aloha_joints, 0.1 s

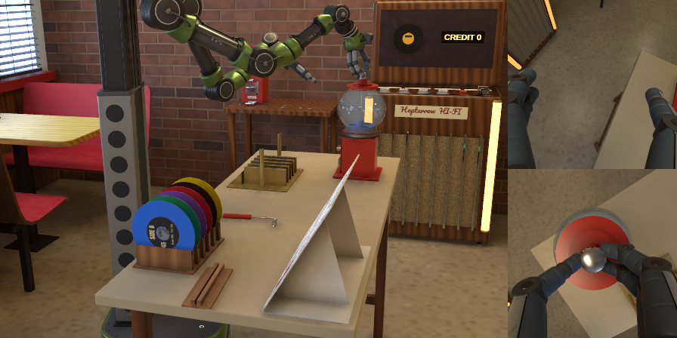R joints -26 56 66 0 -79 151, 761 66 388, 24 -23 -94, -67 -75 1, 18, tips 0 -19 144, 12 17 146, -12 16 146. L joints 44 21 104 62 -103 64, 599 503 312, 74 10 -67, 14 -99 0, 126, tips 0 74 145, 12 -72 147, -12 -72 147. Torso joints 688. Base. Camera 419 -2177 690, -3 96 -28, 100 2 -2
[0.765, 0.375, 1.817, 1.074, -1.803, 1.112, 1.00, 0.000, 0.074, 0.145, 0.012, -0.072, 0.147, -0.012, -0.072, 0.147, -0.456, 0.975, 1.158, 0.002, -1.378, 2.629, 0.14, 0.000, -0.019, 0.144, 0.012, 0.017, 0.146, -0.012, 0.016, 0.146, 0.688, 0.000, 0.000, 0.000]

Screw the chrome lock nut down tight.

[0.765, 0.374, 1.820, 1.074, -1.804, 1.114, 1.00, 0.000, 0.073, 0.145, 0.012, -0.072, 0.147, -0.012, -0.072, 0.147, -0.499, 1.026, 1.054, -0.255, -1.350, 2.945, 0.03, 0.000, 0.004, 0.134, 0.012, 0.001, 0.139, -0.012, 0.000, 0.139, 0.688, 0.000, 0.000, 0.000]
